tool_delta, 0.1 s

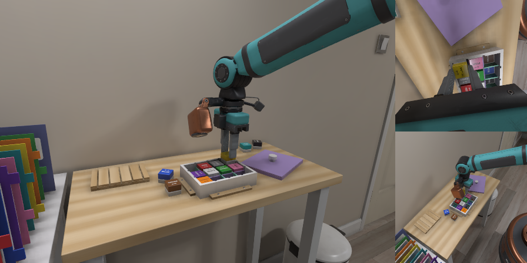R 94 230 619, 0 100 0, 44 0 -90, 32. Camera 294, 0 27 96, 100 -1 0

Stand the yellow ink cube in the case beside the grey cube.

R500500514500500500490
